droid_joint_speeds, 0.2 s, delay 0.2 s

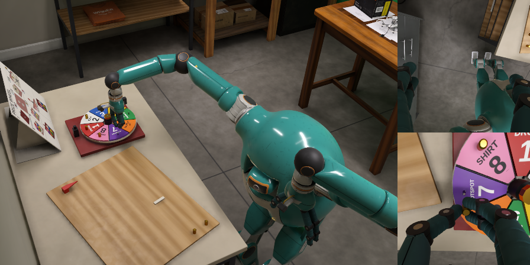R joints -41 106 42 71 111 -78 77, 352 -672 108, -1 0 -100, -9 -100 0, 1, tips 0 -10 146, 12 6 147, -12 9 147. L joints 158 93 -92 108 -48 115 -35, 330 291 411, 0 0 -100, 0 -100 0, 126, tips 0 75 145, 12 -74 147, -12 -74 147. Torso joints 434. Base. Camera 1036 724 1426, -47 -58 -67, -79 61 3

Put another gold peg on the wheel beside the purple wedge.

[-0.06, 0.12, -0.14, -0.03, 0.15, 0.19, -0.04, 1.00, 0.000, 0.000, 0.000, 0.000, 0.000, 0.000, 0.000, 0.000, 0.000, 0.00, 0.00, 0.00, 0.00, 0.00, 0.00, 0.00, 0.00, 0.000, 0.000, 0.000, 0.000, 0.000, 0.000, 0.000, 0.000, 0.000, 0.000, 0.000, 0.000, 0.00]
